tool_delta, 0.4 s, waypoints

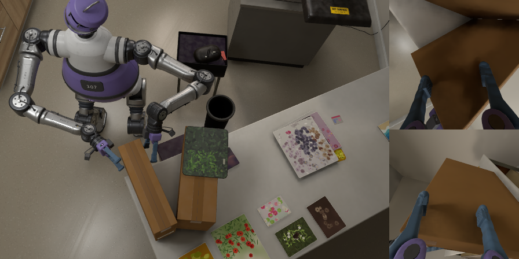R -215 1432 445, 72 0 -70, 0 100 0, 100. L -79 1418 497, -14 78 -61, 37 -53 -77, 100. Camera 1671, 8 91 40, 100 -9 0

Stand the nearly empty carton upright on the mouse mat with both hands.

R490498505 L488498506500500500501
